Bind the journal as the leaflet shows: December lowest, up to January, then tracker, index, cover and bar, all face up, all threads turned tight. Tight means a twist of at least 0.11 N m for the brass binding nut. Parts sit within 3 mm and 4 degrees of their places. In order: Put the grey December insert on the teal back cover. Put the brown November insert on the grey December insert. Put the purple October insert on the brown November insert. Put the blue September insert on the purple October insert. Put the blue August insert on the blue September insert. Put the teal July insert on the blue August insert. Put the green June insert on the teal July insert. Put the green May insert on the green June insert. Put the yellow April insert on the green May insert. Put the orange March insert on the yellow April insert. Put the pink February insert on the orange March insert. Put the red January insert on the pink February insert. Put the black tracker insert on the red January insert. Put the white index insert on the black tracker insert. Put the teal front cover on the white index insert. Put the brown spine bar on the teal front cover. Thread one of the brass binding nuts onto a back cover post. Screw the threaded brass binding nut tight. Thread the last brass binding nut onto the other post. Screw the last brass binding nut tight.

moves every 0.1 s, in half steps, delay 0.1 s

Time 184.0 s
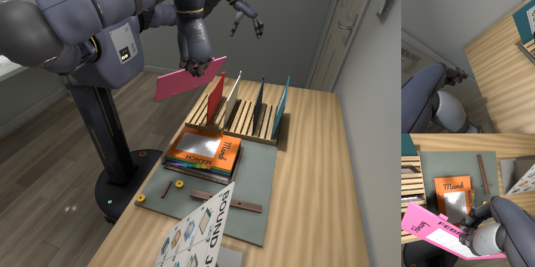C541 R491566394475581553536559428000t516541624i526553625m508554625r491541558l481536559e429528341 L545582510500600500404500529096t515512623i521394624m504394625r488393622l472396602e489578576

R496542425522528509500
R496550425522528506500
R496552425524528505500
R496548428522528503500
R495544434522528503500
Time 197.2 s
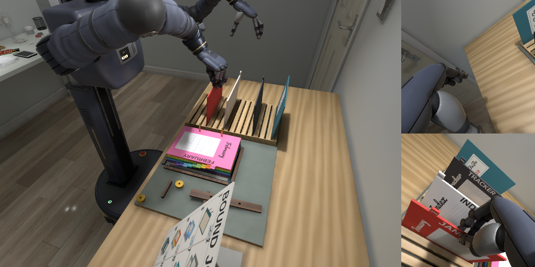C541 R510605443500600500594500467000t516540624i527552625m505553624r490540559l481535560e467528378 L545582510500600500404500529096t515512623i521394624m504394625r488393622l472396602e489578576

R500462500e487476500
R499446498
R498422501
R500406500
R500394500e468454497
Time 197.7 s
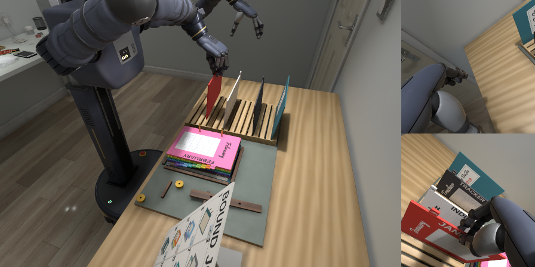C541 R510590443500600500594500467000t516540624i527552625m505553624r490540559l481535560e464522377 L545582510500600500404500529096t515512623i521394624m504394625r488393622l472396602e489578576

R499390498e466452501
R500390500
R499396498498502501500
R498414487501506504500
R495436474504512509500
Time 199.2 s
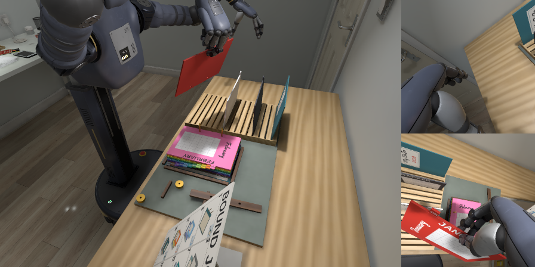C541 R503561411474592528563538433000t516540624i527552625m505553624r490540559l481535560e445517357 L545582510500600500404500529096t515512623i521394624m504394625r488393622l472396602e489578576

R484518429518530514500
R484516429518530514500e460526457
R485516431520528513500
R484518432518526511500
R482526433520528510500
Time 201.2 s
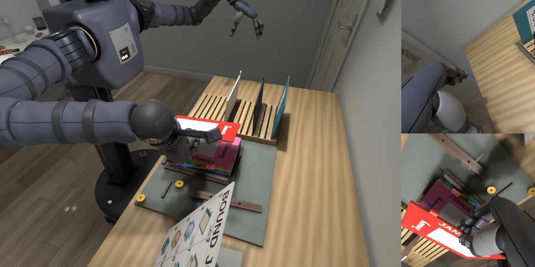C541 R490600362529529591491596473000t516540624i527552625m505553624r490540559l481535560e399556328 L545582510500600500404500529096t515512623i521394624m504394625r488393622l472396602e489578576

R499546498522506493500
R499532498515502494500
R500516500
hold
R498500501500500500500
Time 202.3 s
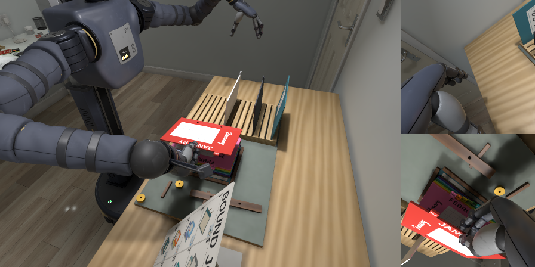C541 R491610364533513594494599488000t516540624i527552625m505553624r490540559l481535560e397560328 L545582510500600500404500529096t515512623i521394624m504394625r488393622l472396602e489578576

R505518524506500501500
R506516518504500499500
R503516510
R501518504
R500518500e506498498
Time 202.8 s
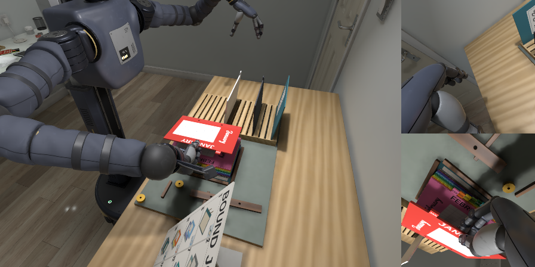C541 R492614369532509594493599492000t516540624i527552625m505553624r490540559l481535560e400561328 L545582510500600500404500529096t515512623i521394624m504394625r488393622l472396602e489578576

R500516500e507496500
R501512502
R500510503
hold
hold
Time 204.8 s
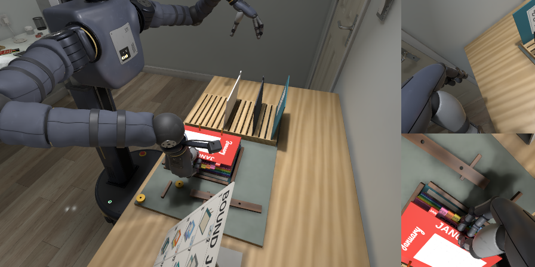C541 R491624367529553580482585451005t516537624i527557625m504557625r490540559l481535560e404557328 L545582510500600500404500529096t515512623i521394624m504394625r488393622l472396602e489578576

R497460490t499499500i498502501m501500500r500500503l499502499
R498464497m501501500r500500504l499503500
R499478498i498500500r500500504l499502499e496488501
Rm501501500r500501503l500502500
Ri499500500r500500502
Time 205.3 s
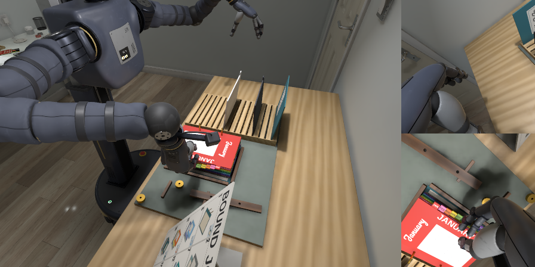C541 R490615364529553580482585451007t515536624i525558626m505557625r490540563l479537560e401555328 L545582510500600500404500529096t515512623i521394624m504394625r488393622l472396602e489578576

Ri499500500r500500502
R501500502l500501500
R502494506496496501500
R504488512493492500500
R508480524487484500500
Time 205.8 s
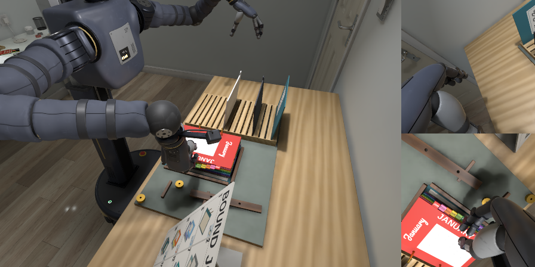C541 R490615364527554580483584449007t515536624i524558626m506558625r490540566l479539560e402554328 L545582510500600500404500529096t515512623i521394624m504394625r488393622l472396602e489578576

R511474534483476501500
R513470540478472501500
R516468541478472501500
R514466542478472501500
R514466542478470501500
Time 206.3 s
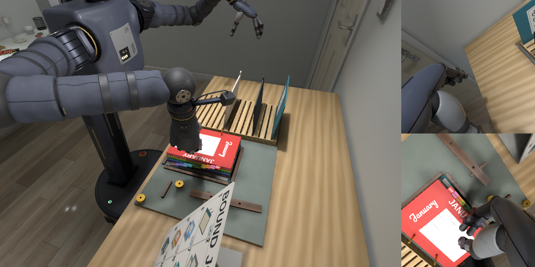C541 R493608373509568573496574433007t515536624i524558626m506558625r490540566l479539560e412549330 L545582510500600500404500529096t515512623i521394624m504394625r488393622l472396602e489578576

R513468543478470501500
R514468542478472501500
R517468542480472500500e553460527
R521470541479470499500
R529472541479470496500
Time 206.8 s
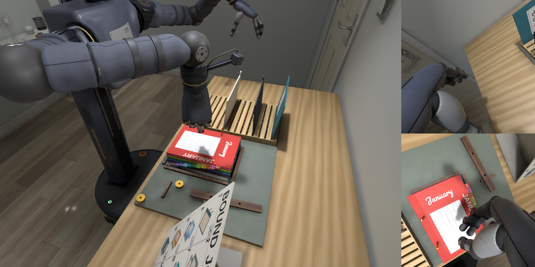C541 R496600383492580560513560421007t515536624i524558626m506558625r490540566l479539560e426540335 L545582510500600500404500529096t515512623i521394624m504394625r488393622l472396602e489578576

R536474541481470492500
R543476540483470491500
R545476539483470491500
R545476539483472491500
R545476539483472488500
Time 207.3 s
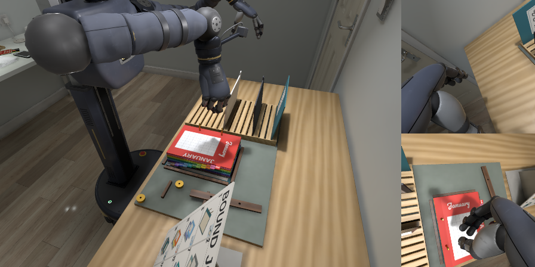C541 R507593394483591538542542420007t515536624i524558626m506558625r490540566l479539560e440532345 L545582510500600500404500529096t515512623i521394624m504394625r488393622l472396602e489578576

R545478539483470488500e537474542
R545478539483470491500
R546478541483470491500
R549482541483470488500
R554494544486470485500
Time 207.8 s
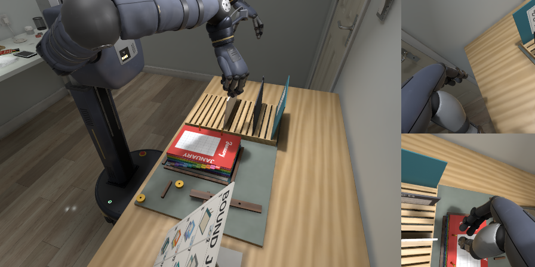C541 R519587404484597518567524430007t515536624i524558626m506558625r490540566l479539560e451526356 L545582510500600500404500529096t515512623i521394624m504394625r488393622l472396602e489578576

R559506551489470486500
R565514556490468487500e544506547
R570520560492468486500e543510550
R570524562492468486500e543518550
R566524560494470485500e539522548
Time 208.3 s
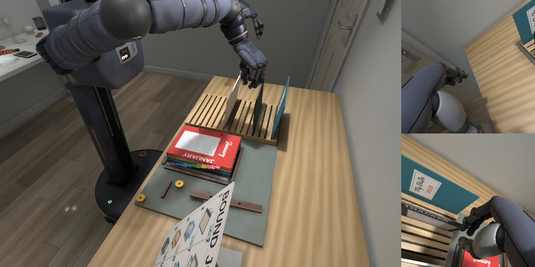C541 R537590418492600505587509451007t515536624i524558626m506558625r490540566l479539560e462527369 L545582510500600500404500529096t515512623i521394624m504394625r488393622l472396602e489578576

R556524550495476486500
R541524541496482491500
R526520528498490494500
R512514516
R502506506
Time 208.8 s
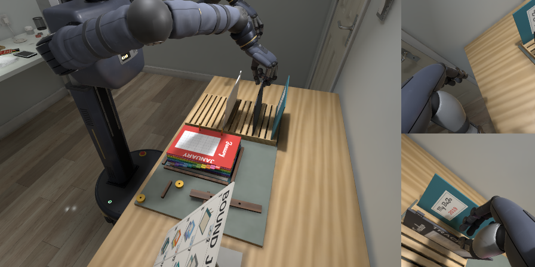C541 R549596429500600499594500466007t515536624i524558626m506558625r490540566l479539560e470533379 L545582510500600500404500529096t515512623i521394624m504394625r488393622l472396602e489578576

hold
R499500498
hold
R500502500
R499508498
R499514496
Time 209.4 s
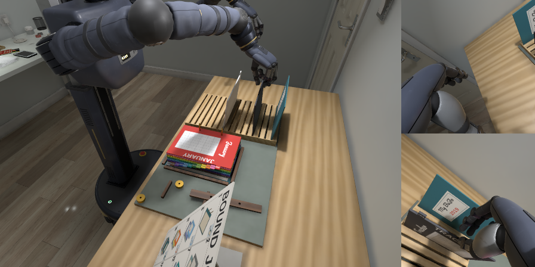C541 R549597430500600500594500466007t515536624i524558626m506558625r490540566l479539560e471533380 L545582510500600500404500529096t515512623i521394624m504394625r488393622l472396602e489578576

R500518497
R499518498
R500516500
R500512500
R502512499
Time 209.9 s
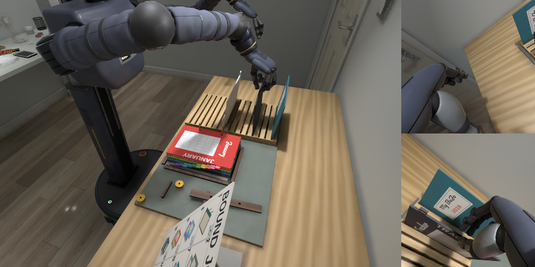C541 R549601429500600500594500466007t515536624i524558626m506558625r490540566l479539560e471536379 L545582510500600500404500529096t515512623i521394624m504394625r488393622l472396602e489578576

R502512499
R502512499
R500512500
R500508500
hold
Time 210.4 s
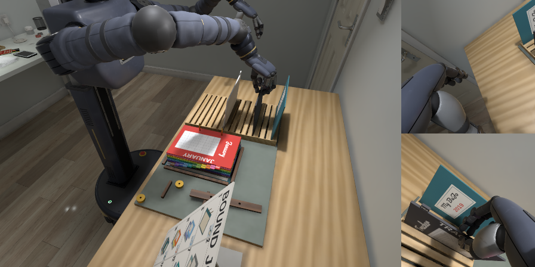C541 R549604429500600500594500466007t515536624i524558626m506558625r490540566l479539560e472538379 L545582510500600500404500529096t515512623i521394624m504394625r488393622l472396602e489578576

hold
Rt500504500i500495500m500497500
Rm500496500
Rt500504500i500494499m500496500
Rt500499500i500499499m500496500
Rt500507498i499496499m500498499
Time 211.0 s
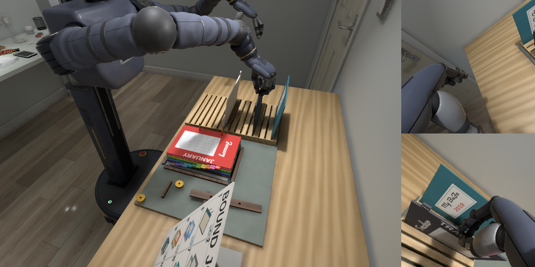C541 R550605429500600500594500466002t515538625i524554626m506555625r490540566l479539560e472538379 L545582510500600500404500529096t515512623i521394624m504394625r488393622l472396602e489578576

Rt502521492i497490497m499493496r500500498l500500498
Rt504533484i496484493m499487492r500500497
Rt505535481i496482491m499485491l501500497
Ri495481491m498484491r500500497
Rr500500497l501501497
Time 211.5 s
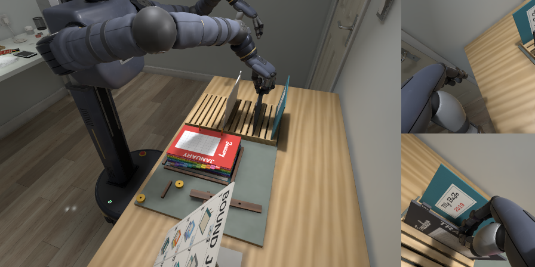C541 R550605429500600500594500466000t515540624i523553626m508553624r491540563l479539558e472538379 L545582510500600500404500529096t515512623i521394624m504394625r488393622l472396602e489578576

hold
Rr500500497l500500498
Rl500500498
Rr499500498l502498502
Rl502498503
hold
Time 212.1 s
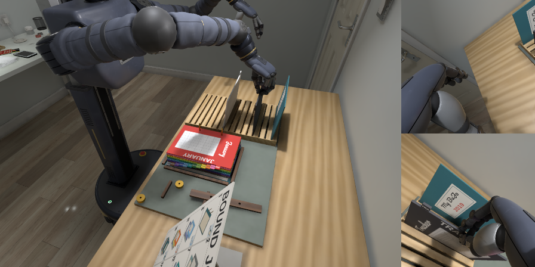C541 R550605429500600500594499466000t515540624i525553626m506553625r490540559l480539555e472538379 L545582510500600500404500529096t515512623i521394624m504394625r488393622l472396602e489578576

Rl502498503
Rl502498503
Rl502498503
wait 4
R500492500
R500480500e497486502
R500462500e492474503
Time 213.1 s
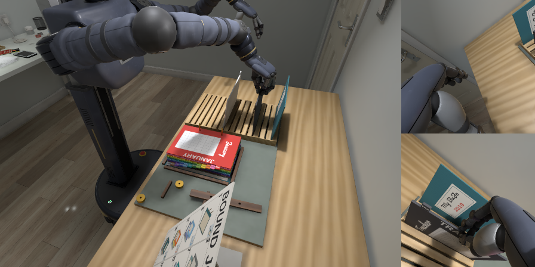C541 R550604429500600500594500466000t515540624i525553626m506553625r490540559l481535559e472538379 L545582510500600500404500529096t515512623i521394624m504394625r488393622l472396602e489578576

R498444501
R498422501
R499406498501500502500
R500394497e482456506
R500388500e481454512
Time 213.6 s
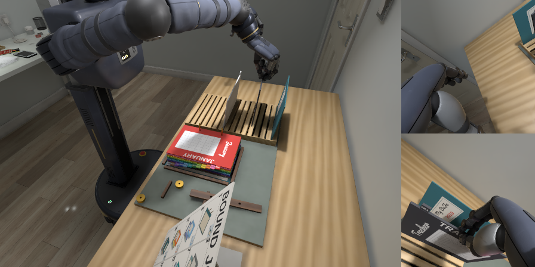C541 R549588429500600500594500466000t515540624i525552626m506553625r490540559l481535559e469530380 L545582510500600500404500529096t515512623i521394624m504394625r488393622l472396602e489578576

R498388501e484456515
R497396500e485460516
R492414489501504504500
R482438476504512509500
R471468462508520514500
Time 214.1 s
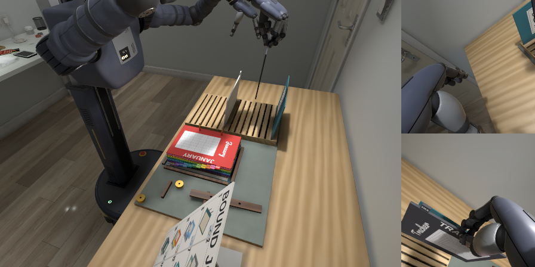C541 R549560428499600500594501465000t515540624i525552626m506553625r490540559l481535559e465519383 L545582510500600500404500529096t515512623i521394624m504394625r488393622l472396602e489578576

R462492451509524518500
R458506444510526520500
R456512443510528520500
R454516442513530520500e479502459
R454518442513530520500e475504457
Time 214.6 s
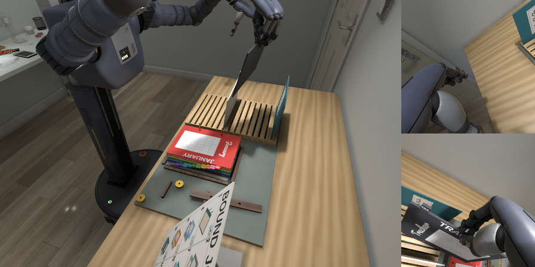C541 R538557416484598511582519446000t515540624i525552626m506553625r490540559l481535559e461518376 L545582510500600500404500529096t515512623i521394624m504394625r488393622l472396602e489578576

R454518442515528519500e475510454
R454520442516526518500e474516449
R454520442518528517500e470516447
R452518441518528517500
R452516441518528517500
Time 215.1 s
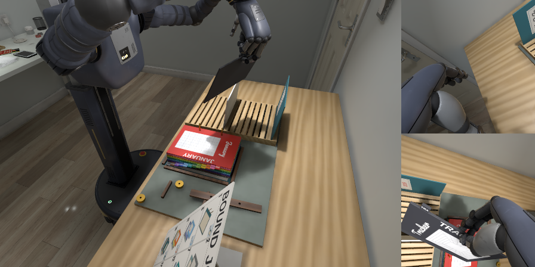C541 R525562401474591531561540431000t515540624i525552626m506553625r490540559l481535559e453521363 L545582510500600500404500529096t515512623i521394624m504394625r488393622l472396602e489578576

R452516441518528514500
R452518444520528513500
R452518444521528511500
R451524442521528511500e444526450
R450532440520528510500e440528450
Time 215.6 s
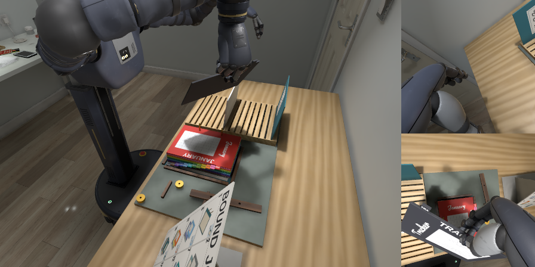C541 R512567387475580554535559428000t515540624i525552626m506553625r490540559l481535559e442528348 L545582510500600500404500529096t515512623i521394624m504394625r488393622l472396602e489578576

R450542440522528509500
R451550442523528507500
R449552443522528506500
R450548445522528503500
R453544448522528503500
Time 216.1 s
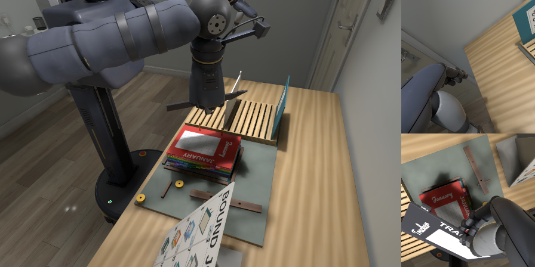C541 R499578372487566574512575435000t515540624i525552626m506553625r490540559l481535559e424539335 L545582510500600500404500529096t515512623i521394624m504394625r488393622l472396602e489578576

R458542454524528502500
R471540469523528500500
R482542483523526500500
R490542493522528499500
R493544498523528497500
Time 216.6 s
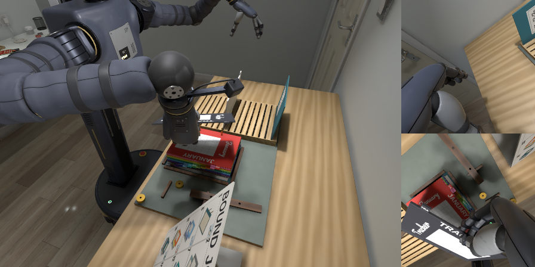C541 R491589362507548588496588452000t515540624i525552626m506553625r490540559l481535559e407550329 L545582510500600500404500529096t515512623i521394624m504394625r488393622l472396602e489578576

R494546499525528496500
R496550498525526493500
R497556500527518492500
R497558500527512492500
R499548498521506494500
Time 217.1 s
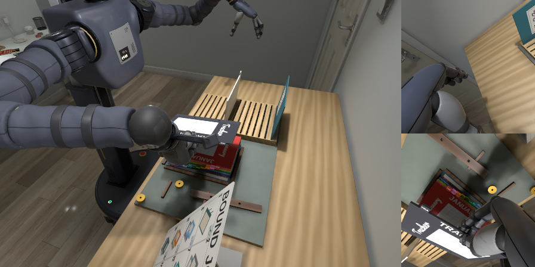C541 R490601362530526592492597475000t515540624i525552626m506553625r490540559l481535559e397557328 L545582510500600500404500529096t515512623i521394624m504394625r488393622l472396602e489578576

R500532500514502495500
R500516500
R498504501502500499500
hold
hold
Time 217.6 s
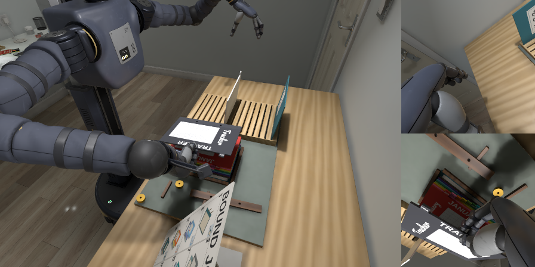C541 R490609362533514593495599487000t515540624i525552626m506553625r490540559l481535559e396560328 L545582510500600500404500529096t515512623i521394624m504394625r488393622l472396602e489578576

R502504506501500502500
R502512513501500504500e512494499 Le500502500
R507516522500500507500
R509516528500500507500
R508518527
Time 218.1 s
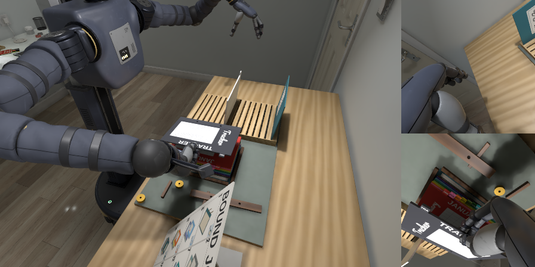C541 R491611365533515593492599487000t515540624i525552626m506553625r490540559l481535559e398559328 L545582510500600500404500529096t515512623i521394624m504394625r488393622l472396602e489578576

R506514518
R502514509
R500516503
R501516502
R501516502
